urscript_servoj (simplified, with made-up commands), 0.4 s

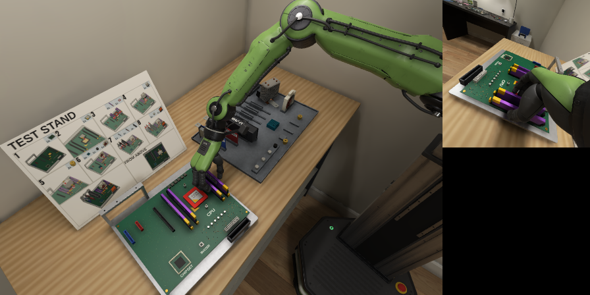R joints -49 103 82 24 109, 440 -496 61, -2 26 -96, 100 8 0, 41, tips 15 19 124, 24 75 126, 6 75 125, -10 41 66. Torso joints 692. Base. Camera 685 -168 730, -41 -48 -78, -76 65 0
servoj([-0.8569, 1.8008, 1.4231, 0.4159, 1.9061])
rq_move(146)
set_thumb([0.015, 0.019, 0.124])
set_index([0.024, 0.075, 0.126])
set_middle([0.006, 0.075, 0.125])
set_ring([-0.010, 0.041, 0.066])
set_torso([0.692])
set_base([0.000, 0.000, 0.0000])

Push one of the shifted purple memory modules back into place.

servoj([-0.8578, 1.8004, 1.4236, 0.4118, 1.9075])
rq_move(173)
set_thumb([0.015, 0.025, 0.124])
set_index([0.024, 0.070, 0.126])
set_middle([0.006, 0.070, 0.125])
set_ring([-0.010, 0.041, 0.065])
set_base([0.000, 0.000, -0.0001])
